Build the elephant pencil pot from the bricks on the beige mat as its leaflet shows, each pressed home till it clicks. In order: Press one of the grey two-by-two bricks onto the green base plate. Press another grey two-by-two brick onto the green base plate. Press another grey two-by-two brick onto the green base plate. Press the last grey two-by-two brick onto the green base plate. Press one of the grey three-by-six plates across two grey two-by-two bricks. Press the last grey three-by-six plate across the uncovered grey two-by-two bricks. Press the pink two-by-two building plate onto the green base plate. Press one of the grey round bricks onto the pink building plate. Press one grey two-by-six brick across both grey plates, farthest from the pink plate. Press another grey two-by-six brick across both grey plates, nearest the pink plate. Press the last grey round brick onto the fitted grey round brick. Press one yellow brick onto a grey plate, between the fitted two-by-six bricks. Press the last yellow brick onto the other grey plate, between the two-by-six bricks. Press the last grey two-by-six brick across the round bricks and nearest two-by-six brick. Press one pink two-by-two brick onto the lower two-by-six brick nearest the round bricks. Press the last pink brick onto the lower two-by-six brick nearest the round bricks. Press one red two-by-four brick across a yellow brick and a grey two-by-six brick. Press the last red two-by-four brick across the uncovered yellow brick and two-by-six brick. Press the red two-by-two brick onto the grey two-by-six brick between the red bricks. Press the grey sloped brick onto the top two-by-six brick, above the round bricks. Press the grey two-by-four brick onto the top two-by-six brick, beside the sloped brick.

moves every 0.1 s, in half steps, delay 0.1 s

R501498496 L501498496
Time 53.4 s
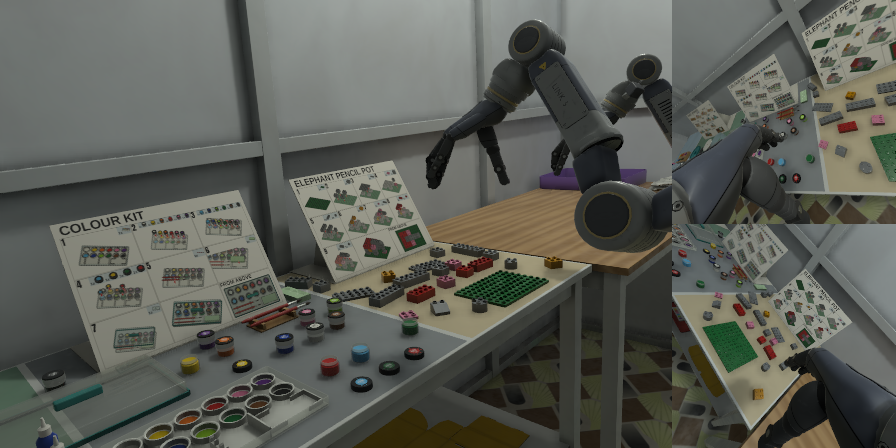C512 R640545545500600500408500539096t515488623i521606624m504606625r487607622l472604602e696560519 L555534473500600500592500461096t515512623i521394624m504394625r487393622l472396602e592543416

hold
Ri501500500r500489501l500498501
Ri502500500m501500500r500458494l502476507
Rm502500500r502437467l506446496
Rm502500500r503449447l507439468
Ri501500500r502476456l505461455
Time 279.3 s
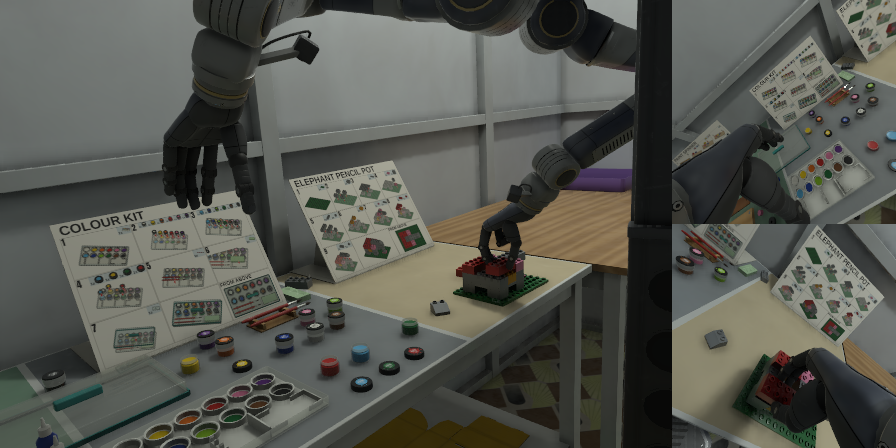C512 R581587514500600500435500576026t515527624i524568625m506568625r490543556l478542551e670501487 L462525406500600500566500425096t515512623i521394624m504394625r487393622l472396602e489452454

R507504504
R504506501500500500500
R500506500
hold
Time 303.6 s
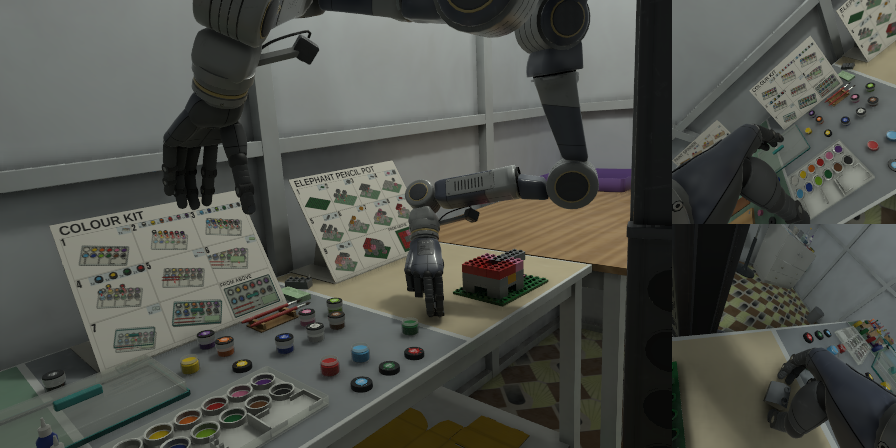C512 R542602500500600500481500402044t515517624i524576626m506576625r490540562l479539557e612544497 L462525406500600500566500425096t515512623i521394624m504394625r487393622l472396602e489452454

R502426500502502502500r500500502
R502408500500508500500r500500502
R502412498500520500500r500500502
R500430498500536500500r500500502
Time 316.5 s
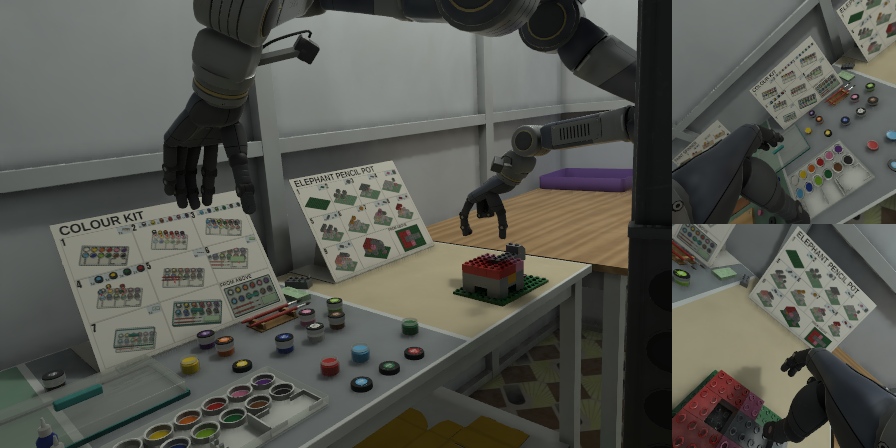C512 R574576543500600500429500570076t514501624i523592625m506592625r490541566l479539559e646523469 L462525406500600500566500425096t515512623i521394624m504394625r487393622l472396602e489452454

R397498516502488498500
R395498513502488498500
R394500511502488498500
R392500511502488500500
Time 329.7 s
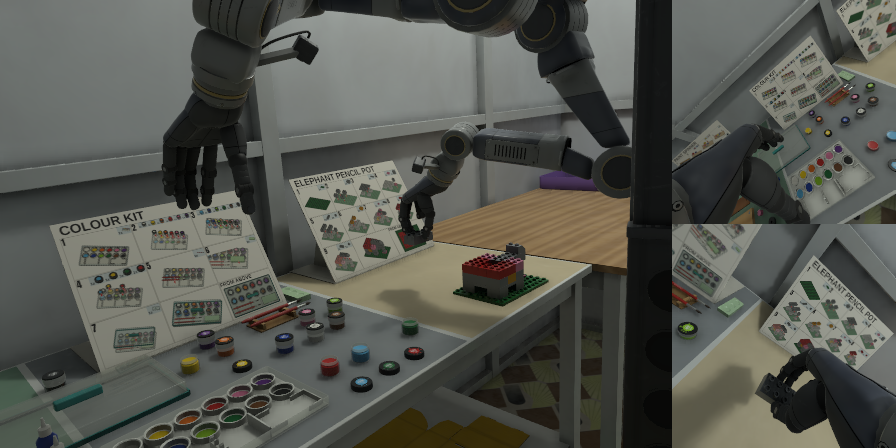C512 R543571533500600500436500577026t515527624i524568625m507568625r490542557l478542551e625538477 L462525406500600500566500425096t515512623i521394624m504394625r487393622l472396602e489452454

R598498469500498500500t502526491
R605502487t502525491m499487495r500501499
R606502503
R606504511
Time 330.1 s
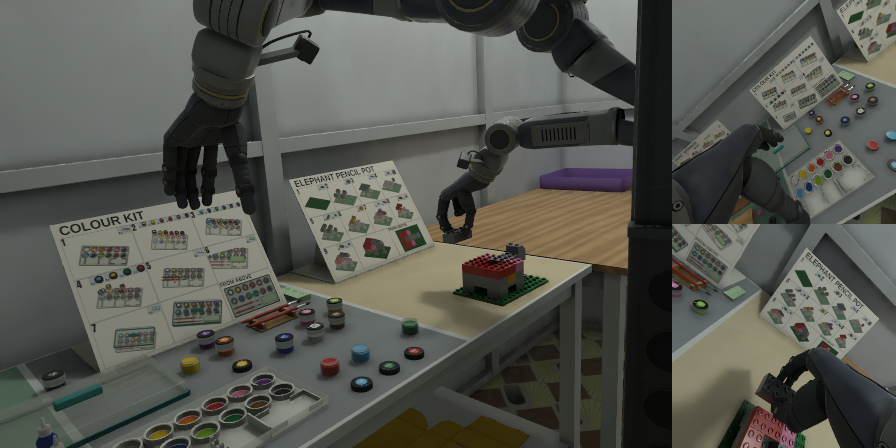C512 R567571528499600500435500576026t515527624i523568625m506568625r490543556l478542551e646517460 L462525406500600500566500425096t515512623i521394624m504394625r487393622l472396602e489452454

R603510515
R591524514t502527491m499486495
R571540510
R542546506
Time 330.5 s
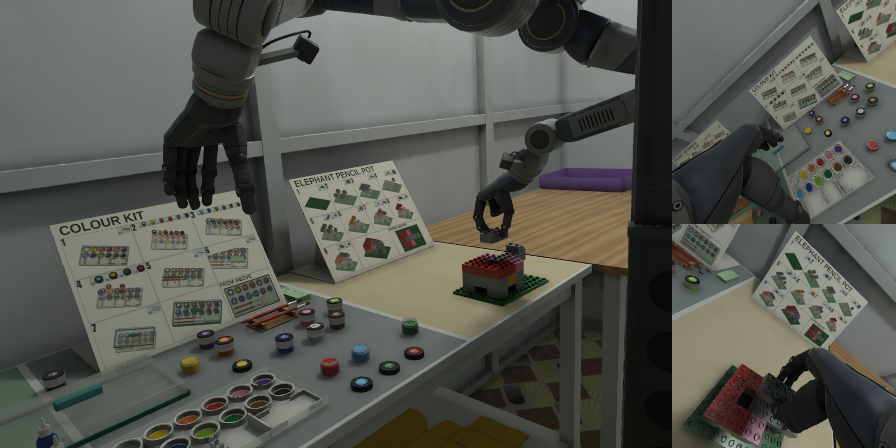C512 R585574531500600500435500576026t515527624i523568625m506568625r490543556l478542551e657504461 L462525406500600500566500425096t515512623i521394624m504394625r487393622l472396602e489452454

R516544501
R502526498
R500508498
hold
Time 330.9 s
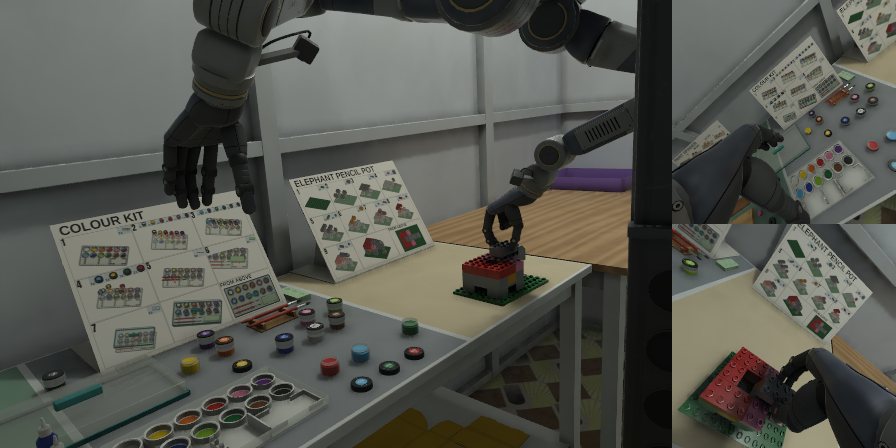C512 R588582532500600500435500576026t515527624i523568625m506568625r490543556l478542551e659503463 L462525406500600500566500425096t515512623i521394624m504394625r487393622l472396602e489452454

hold
hold
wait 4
R504500503500496500500
R507502506500494502500
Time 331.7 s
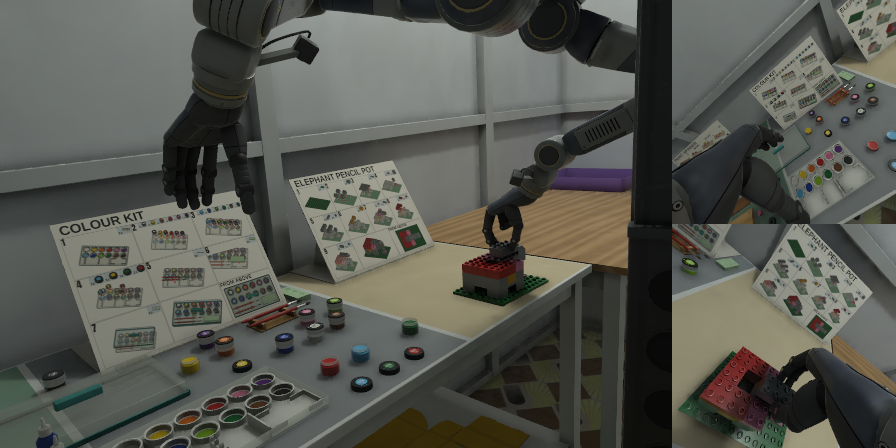C512 R588582531500600500435500576026t515527624i523568625m506568625r490543556l478542551e659503462 L462525406500600500566500425096t515512623i521394624m504394625r487393622l472396602e489452454

R507504504
R504506501
hold
R500504498
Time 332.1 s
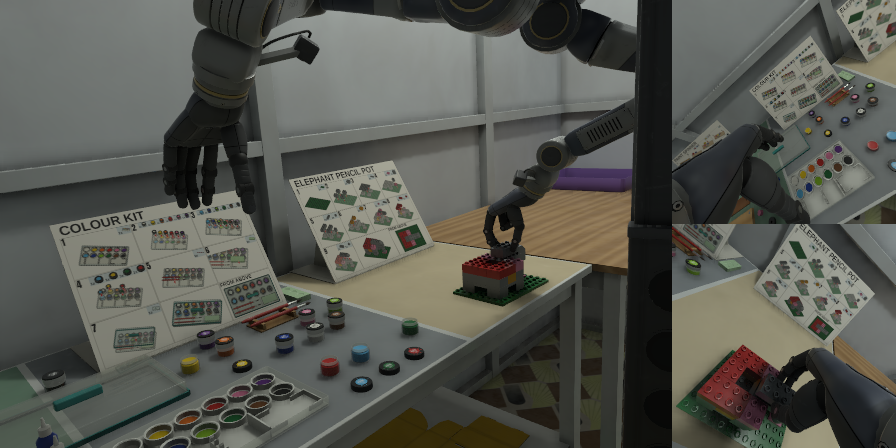C512 R589583532499600500433500574026t515527624i523568625m506568625r490543556l478542551e662502466 L462524406500600500566500425096t515512623i521394624m504394625r487393622l472396602e489452454

R500504498
R502506500
R502510500
R502516500
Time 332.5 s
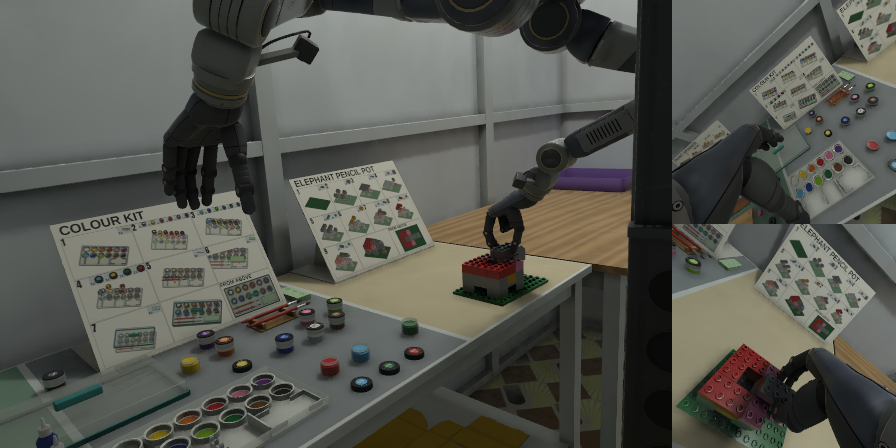C512 R589584532499600500433500575026t515527624i523568625m506568625r490543556l478542551e661503466 L462525406500600500566500425096t515512623i521394624m504394625r487393622l472396602e489452454

R502520498
R502522498
R504522501t504530489i499486496m500487495
hold
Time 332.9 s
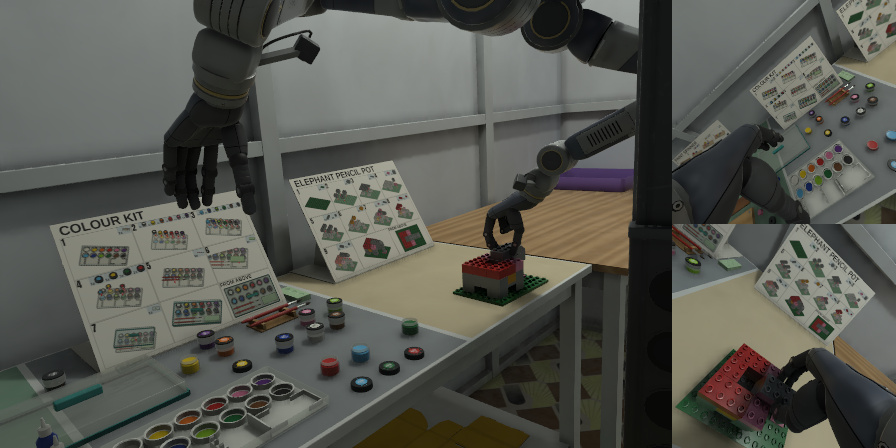C512 R589585532499600500433499575026t514527624i523567625m506567625r490543556l478542551e661503466 L463525406500600500566500425096t515512623i521394624m504394625r487393622l472396602e489452454

R504518499
Rt504532488i498485496m499486495
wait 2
R502510498
R502504498
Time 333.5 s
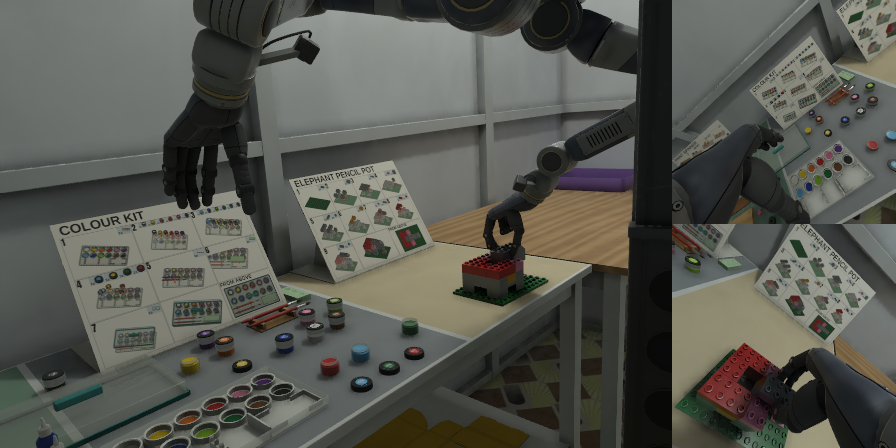C512 R589585532498600500433499575025t515527624i523567625m506567624r490543556l478542551e661503466 L463525406500600500566500425096t515512623i521394624m504394625r487393622l472396602e489452454

R502502498
R502500498t503524492i499489497m500489496
Rt501508498i500496499m500496499
Rt500499500i500501500m500501500
Rt500498500i500502500m500502500
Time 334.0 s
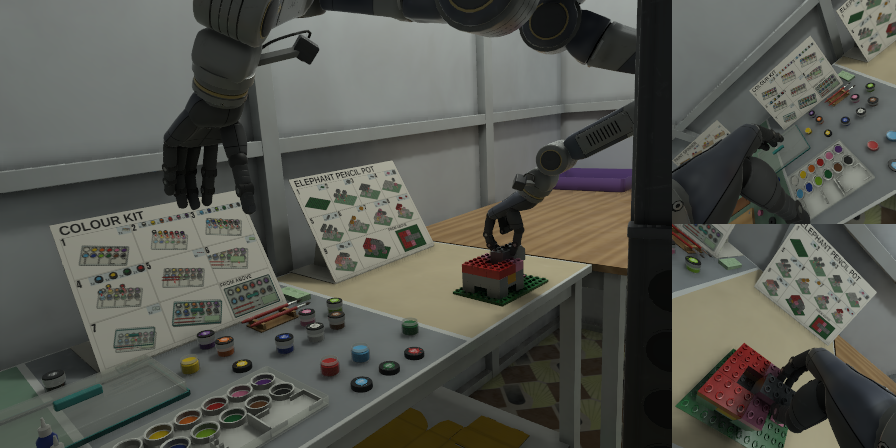C512 R589584532499600500433499575026t515526624i523568625m506567625r490543556l478542551e661503466 L462525406500600500566500425096t515512623i521394624m504394625r487393622l472396602e489452454

Rt500497500i500503500m500503500
Rt500496500i500504500m500504500
Rt500495500i500505500m500505500r500499504l500498504
Rt500497500i500502500m500503500l500499503
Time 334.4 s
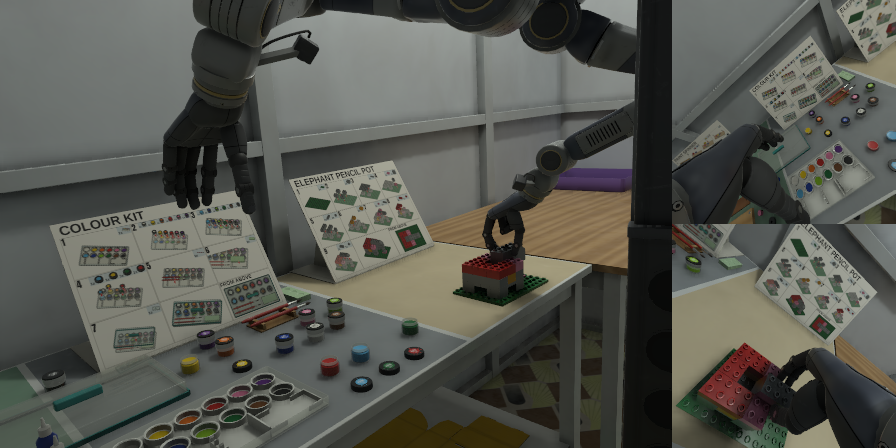C512 R589585532499600500433500575033t515523624i524571625m506571625r490543556l478542551e661503466 L462524406500600500566500425096t515512623i521394624m504394625r487393622l472396602e489452454

R502496500i500501500r500498507l501498506
R502476498504500503500r500499503l500500503
R505460497507500504500r500500502l500500503
R503470496r500500502l500500502
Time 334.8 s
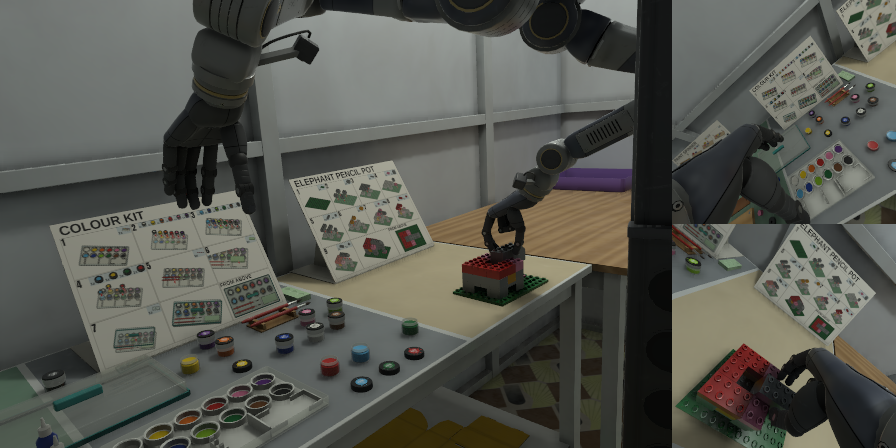C512 R589581532498600501433497574039t514520624i524574625m506574625r490541562l478540556e662500464 L462524406500600500566500425096t515512623i521394624m504394625r487393622l472396602e489452454

hold
Rr500500502
R502500500t501504500i500496500m500497500r500499503l501499502
Rt501505500m500496500
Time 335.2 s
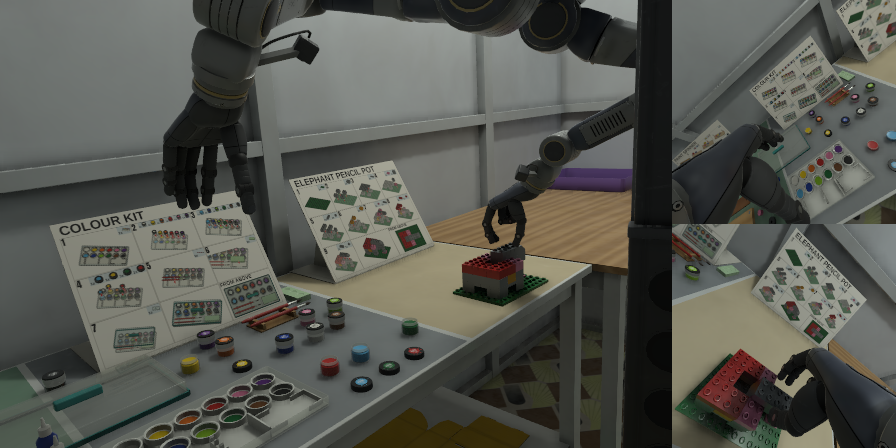C512 R589579532498600503433496574038t515520624i524573625m506573625r490541565l478540559e662499463 L462525406500600500566500425096t515512623i521394624m504394625r487393622l472396602e489452454

Ri500496500m500496500
Rt500504500i500496500m500496500
Rt500503500i500496500m500496500
Rt500504500i500496500m500496500
